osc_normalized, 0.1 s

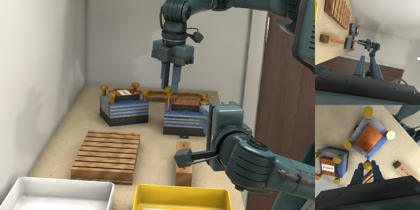R 401 -249 140, 3 -1 -100, -67 74 -3, 24. L 410 212 219, 9 -100 1, 1 1 100, 17. Base. Camera 646 1118 553, -15 -94 -32, -99 14 5

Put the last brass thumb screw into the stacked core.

[-0.001, 0.000, -0.028, 0.000, 0.000, 0.000, 0.75, 0.000, 0.000, 0.000, 0.000, 0.000, 0.000, 0.69, 0.000, 0.000, 0.000]
